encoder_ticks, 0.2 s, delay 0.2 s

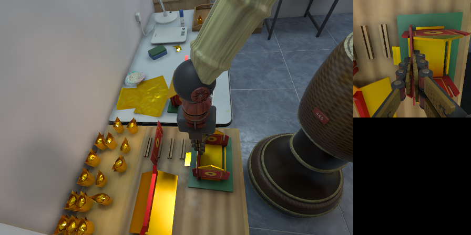R joints 0 31 33 83 1 33 -69, 630 2 94, 0 0 -100, -93 37 0, 2. Torso joints 264. Base. Camera 691 245 605, -3 -59 -80, -96 23 -13
2049,2399,2421,2995,2055,2420,1264,2,264,0,0,2048

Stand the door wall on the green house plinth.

2049,2400,2421,2995,2054,2420,1266,26,264,0,0,2048
